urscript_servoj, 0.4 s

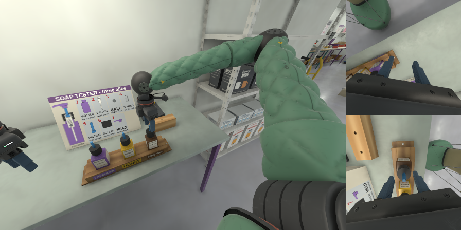R joints 119 44 -113 130 -75 76 159, 570 -124 178, 0 0 -100, -98 -19 0, 50. L joints 102 69 -88 137 -77 96 -149, 519 284 212, -1 0 -100, 61 79 -1, 51. Torso joints 625. Base. Camera 141 -37 541, 73 -36 -58, -44 -90 0
servoj([2.0831, 0.7754, -1.9706, 2.2664, -1.3146, 1.3270, 2.7666]) # right
rq_move(139) # right
servoj([1.7789, 1.1959, -1.5287, 2.3840, -1.3486, 1.6735, -2.6005]) # left
rq_move(138) # left
set_torso([0.625])
set_base([0.000, 0.000, 0.0000])

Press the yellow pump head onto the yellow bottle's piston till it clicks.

servoj([2.0617, 0.7966, -1.9201, 2.1519, -1.3008, 1.3939, 2.1486]) # right
servoj([1.7789, 1.1933, -1.5289, 2.3808, -1.3479, 1.6744, -2.6011]) # left
set_base([0.000, 0.000, 0.0001])
